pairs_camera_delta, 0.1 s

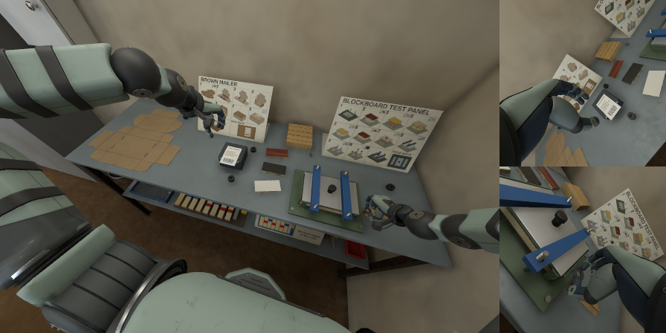R 436 163 615, 1 56 83, 11 -82 56, 10, tips 14 23 91, 15 53 93, 6 37 54, -8 35 49. L -107 -115 522, 0 60 80, -45 72 -54, 36, tips 12 -15 104, 20 -63 105, 6 -63 105, -8 -34 55. Base. Head 17 53. Camera 695, 0 -60 -80

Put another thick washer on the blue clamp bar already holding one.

R: position x=-43 y=+1 z=-6 rotation rx=-0.1 ry=-2.8 rz=-2.9 grip=-10 thumb thumb_x=+0 thumb_y=+3 thumb_z=-1 index index_x=+1 index_y=-6 index_z=-3 middle middle_x=+0 middle_y=+0 middle_z=+0 ring ring_x=+0 ring_y=+0 ring_z=+0 | L: position x=-1 y=+0 z=+0 grip=-1 thumb thumb_x=+0 thumb_y=+0 thumb_z=+0 middle middle_x=+0 middle_y=+0 middle_z=+0 ring ring_x=+0 ring_y=+0 ring_z=+0 | base forward=+0 left=+0 turn_left=+0.0
